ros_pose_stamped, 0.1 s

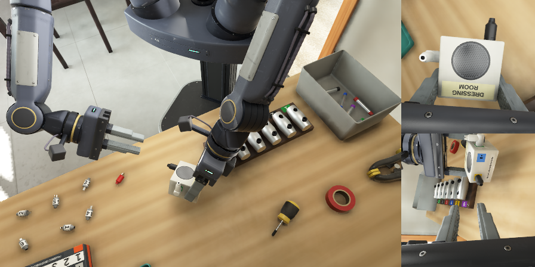R 554 100 128, -31 85 -43, 61 -17 -77, 25. L 568 255 73, 46 -29 -84, -89 -15 -43, 70. Camera 733 384 648, -44 -26 -86, -43 90 -6
right_pose: {position: {x: 0.5537, y: 0.0999, z: 0.1280}, orientation: {x: -0.763, y: -0.364, z: -0.051, w: 0.531}}
right_gripper: {position: 0.0248}
left_pose: {position: {x: 0.5679, y: 0.2552, z: 0.0735}, orientation: {x: -0.707, y: 0.648, z: -0.277, w: 0.051}}
left_gripper: {position: 0.0699}

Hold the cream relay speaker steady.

right_pose: {position: {x: 0.5538, y: 0.0999, z: 0.1282}, orientation: {x: -0.763, y: -0.365, z: -0.051, w: 0.532}}
left_pose: {position: {x: 0.5719, y: 0.2611, z: 0.0715}, orientation: {x: -0.764, y: 0.584, z: -0.269, w: 0.052}}
left_gripper: {position: 0.0598}
